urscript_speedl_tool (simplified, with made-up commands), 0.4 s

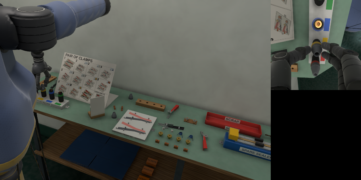R -572 756 1323, -1 100 1, -38 1 -93, 28, tips 0 -25 175, 15 24 177, -15 28 178. Base. Camera 863, 3 49 87, 100 -6 0

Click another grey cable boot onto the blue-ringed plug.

speedl(in_tool([0.001, -0.001, -0.057, 0.00, 0.00, 0.00]), a=5)
rq_move(195)
set_thumb([0.000, -0.013, 0.005])
set_index([0.000, 0.012, 0.003])
set_middle([0.000, 0.005, 0.000])
set_base([0.000, 0.000, 0.000])
